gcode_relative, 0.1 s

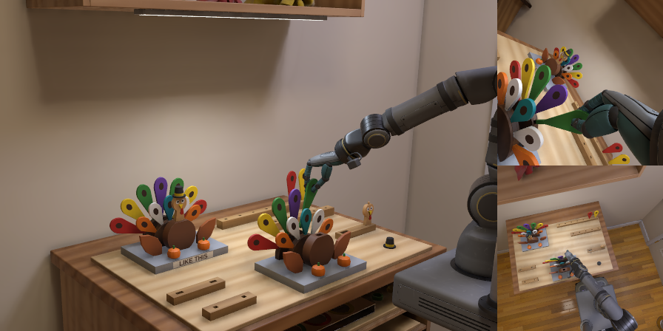R 434 170 1073, 23 0 -97, 90 37 21, 0, tips 15 41 102, 18 55 108, 3 49 107. Base. Camera -522 1209 1464, 74 -63 -23, -65 -76 2

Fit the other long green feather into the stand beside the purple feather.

G91 G1 X-0.1 Y1.0 Z-2.6
